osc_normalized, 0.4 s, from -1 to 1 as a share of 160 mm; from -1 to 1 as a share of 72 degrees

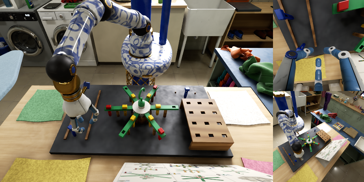R 622 -218 117, 0 1 -100, 63 78 1, 32, tips 0 -24 146, 21 12 147, -21 12 147. Base. Camera 967 -8 614, -73 -2 -69, -2 100 -1

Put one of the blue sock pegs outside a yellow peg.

[-0.013, -0.355, -0.025, -0.004, 0.001, 0.057, 0.54, 0.000, 0.000, 0.000, 0.000, 0.000, 0.000, 0.000, 0.000, 0.000, 0.000, 0.000, 0.000]
